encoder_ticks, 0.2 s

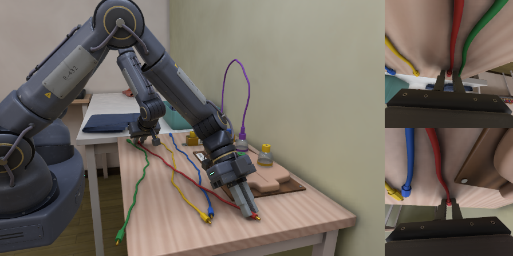R joints -16 49 -21 92 -65 47 -62, 570 -322 16, 25 -59 -77, 93 38 0, 12. L joints -10 45 6 112 -59 80 -13, 371 248 16, -18 69 -71, -97 -25 0, 18. Torso joints 434. Base. Camera 291 -810 363, 27 92 -27, 96 -27 1
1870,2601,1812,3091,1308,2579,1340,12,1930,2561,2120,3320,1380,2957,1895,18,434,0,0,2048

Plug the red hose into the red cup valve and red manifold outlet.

1870,2601,1812,3091,1308,2580,1339,0,1930,2560,2121,3320,1381,2954,1895,0,434,0,0,2048
